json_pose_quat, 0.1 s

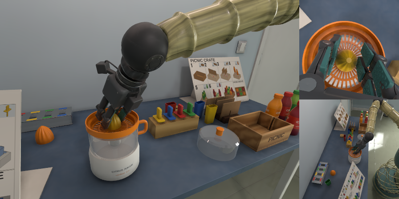R 687 55 168, 52 21 -83, 38 -92 1, 40. Base. Camera 291 127 382, 83 -40 -38, -42 -91 3
{"arm": {"position": [0.687, 0.055, 0.168], "rotation": [0.053, -0.938, -0.187, -0.289], "gripper": 0.040}, "base": [0.000, 0.000, 0.000]}

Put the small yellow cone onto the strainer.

{"arm": {"gripper": 0.056}}
